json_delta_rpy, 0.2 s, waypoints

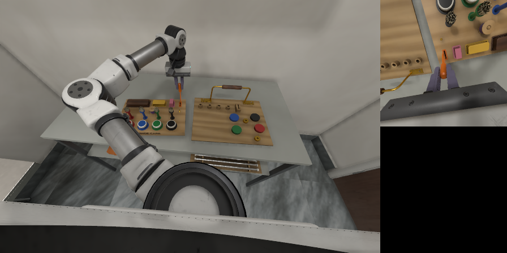R 777 95 168, 0 0 -100, -6 100 0, 15. Base. Head 4 56. Camera 241 5 597, 56 4 -83, 7 -100 0

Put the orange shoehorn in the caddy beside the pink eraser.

{"arm": {"position": {"x": 0.1, "y": 5.8, "z": -11.9}, "rotation": {"roll": 0.1, "pitch": 0.0, "yaw": 0.0}, "grip": 0.10}, "base": {"forward": -0.1, "left": 0.0, "turn_left": 0.0}}
